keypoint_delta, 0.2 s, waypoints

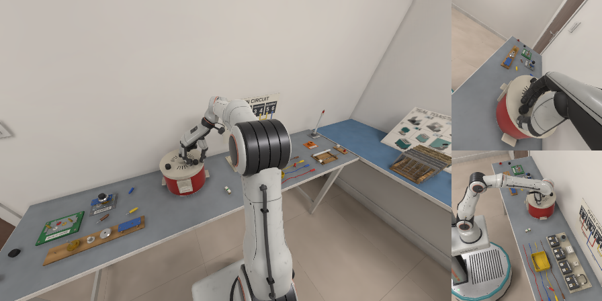R -152 507 574, 1 100 -2, -97 0 -24, 34, tips 22 39 177, 33 94 178, 9 94 178, -15 59 83, -31 57 75. Camera 682, 0 61 79, 100 0 0

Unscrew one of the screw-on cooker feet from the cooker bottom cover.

R501499498495500484501500519t500500501i501500501m500499501r500498507l500499505
